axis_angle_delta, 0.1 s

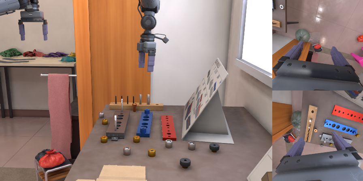R 402 -601 225, -1 6 -100, -95 -32 -1, 94. L 457 -76 361, 0 0 -100, 0 100 0, 94. Base. Camera -973 -479 466, 97 -5 -25, -5 -100 0

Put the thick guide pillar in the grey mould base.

right position: 1.8 -0.6 0.5; rotation: -0.09 -0.05 0.99 10.0
left position: 0.0 0.0 0.0
base: 0.0 0.0 0.0
